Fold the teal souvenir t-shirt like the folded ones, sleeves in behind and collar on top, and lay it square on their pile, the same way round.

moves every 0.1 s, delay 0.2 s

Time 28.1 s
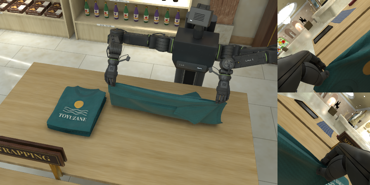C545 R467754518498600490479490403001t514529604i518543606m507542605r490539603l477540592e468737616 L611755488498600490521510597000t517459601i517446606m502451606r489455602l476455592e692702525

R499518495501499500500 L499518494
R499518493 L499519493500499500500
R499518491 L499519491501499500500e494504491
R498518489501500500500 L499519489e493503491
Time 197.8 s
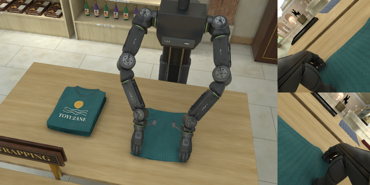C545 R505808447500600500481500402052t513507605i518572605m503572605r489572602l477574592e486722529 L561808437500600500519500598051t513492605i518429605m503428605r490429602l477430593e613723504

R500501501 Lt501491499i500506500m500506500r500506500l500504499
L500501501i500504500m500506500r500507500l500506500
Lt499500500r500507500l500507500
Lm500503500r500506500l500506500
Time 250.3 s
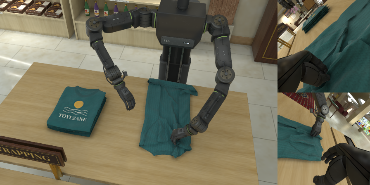C545 R489765490500600500571500429041t513512604i518566605m503566605r489567603l477569592e441690566 L558809461500600500599500485004t513467604i518451606m504450606r488448604l473448594e619728507

Lt500511499i499486497m499490498r501494499l502494498
Lt500506499i500495500m500497500l501497499
Li500503501m500501501
hold
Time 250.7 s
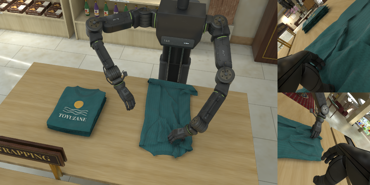C545 R489765490500600500571500429041t513512604i518566605m503566605r489567603l477569592e441690566 L558809462499600500599500485051t513491604i517426604m503429604r489433602l476431592e619728507

Lt500496500i500503500m501500500r500502500l500502500
Lt500488500i500504500m500501500r500503500l500503500
Lt501482499i500506500m500502500
Lt501486499m500503500r500503500l500502500
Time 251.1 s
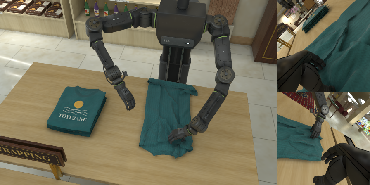C545 R489765490500600500571500429041t513512604i518566605m503566605r489567603l477569592e441690566 L558809462499600500599500485049t513492604i517430605m503430605r489432602l477431592e619728507

Lt500493500m500503500r500504500l500503500
Lt500499500i500503500m500504500r500506500l500505500
Lt499502501l500505500
Lm500503500r500504500l500505500
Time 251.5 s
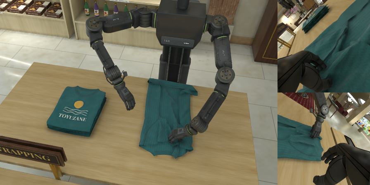C545 R489765490500600500571500429041t513512604i518566605m503566605r489567603l477569592e441690566 L558809461499600500599501485030t513477603i517436605m503433605r489436602l477434592e619728507

Lr500503500
Lm500502500l500503500
Lr500502500
hold
hold
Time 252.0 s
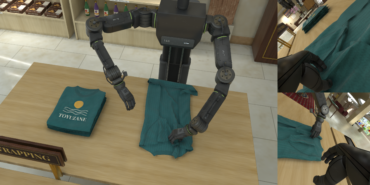C545 R489765490500600500571500429041t513512604i518566605m503566605r489567603l477569592e441690566 L558809462499600500599501485029t513479604i517437605m503437605r489442602l476440592e619728507

Lr500501500
Lt500501500
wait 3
L501500502
hold
L501501501
hold
hold
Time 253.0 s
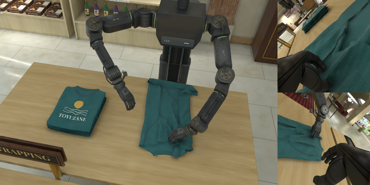C545 R489765490500600500571500429041t513512604i518566605m503566605r489567603l477569592e441690566 L558809462499600500599501485030t513480604i517437605m503437605r490443602l476441592e619728507

L501501502
hold
hold
hold
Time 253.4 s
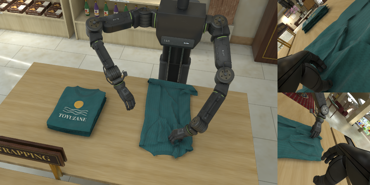C545 R489765491500600500571500429041t513512604i518566605m503566605r489567603l477569592e441690566 L558809462499600500599501485030t513480604i517437605m503437605r490443602l476441592e618728507

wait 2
Lt500501500r500499500
Lt500508501i501493501m500493501r500491502l500494500
Lt500519501i501484501m500484501r500479501l499481499
Lt500524500i500479500m500479500r500475500l500478497
L501500501t500522499i500481499m500481499
Lt500518497i500487497m500485498r500490499l501491496
Lt500513497i500494498m500490498r500496499
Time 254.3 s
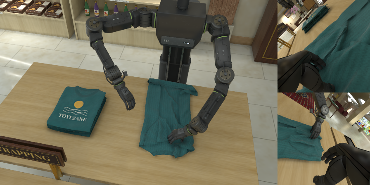C545 R489765491500600500571500429041t513512604i518566605m503566605r489567603l477569592e441690566 L558809462499600500599501485056t513494606i518424607m503425606r489425604l475424591e618728507

Lt500507498i500501500m500499500
Lt500494502m500504501r500503500l500501501
Lt500485504i500503501m500507502
Lt500473504i500507502m500508501
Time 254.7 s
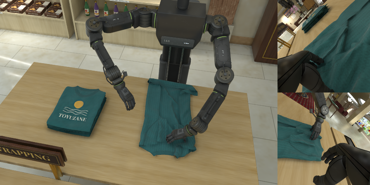C545 R489765490500600500571500429041t513512604i518566605m503566605r489567603l477569592e441690566 L558810461500600500599500485080t513511603i518415606m503411604r489415602l477417588e618728507

Lt501466501i500512502m500509500
Lt501475500i500509501m500506500
Lt501487499i500504500r500502500l500501501
Lt500502499i500497499r500503500l500502501
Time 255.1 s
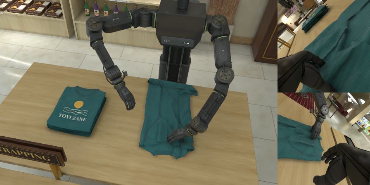C545 R489765491500600500571500429041t513512604i518566605m503566605r489567603l477569592e441690566 L558809461500600500599500485057t512492607i517423608m503420606r489419602l477419589e618728507

L500500502t501493496i500511497m500516499r500508500l500507503
Lt500495497i500510497m500515499r500513500l500512502
Lt500497498i500508498m500511499r500517500l500516501
Li500502500m500505500r500516500l500515500
